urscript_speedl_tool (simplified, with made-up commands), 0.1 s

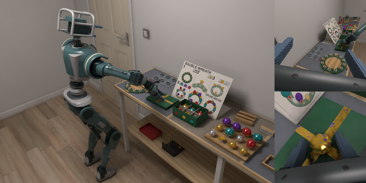R 134 1053 1599, 70 72 -3, -4 -1 -100, 60. L -383 662 2083, 92 7 -39, -39 32 -86, 110. Base. Camera 1915, -3 53 85, 100 6 0

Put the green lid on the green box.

right: speedl(in_tool([0.000, 0.000, 0.000, 0.00, 0.00, 0.00]), a=5)
right: rq_move(128)
left: speedl(in_tool([0.000, 0.000, 0.000, 0.00, 0.00, 0.00]), a=5)
left: rq_move(0)
set_base([0.000, 0.000, 0.00])
